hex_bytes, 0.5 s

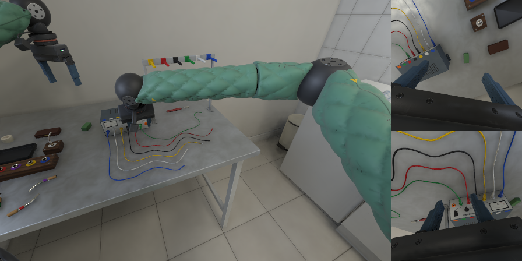R -219 359 529, -18 88 43, -92 0 -39, 55. L -491 205 598, 0 100 0, -97 0 26, 110. Camera 465, 0 59 81, 100 0 0

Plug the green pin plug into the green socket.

done
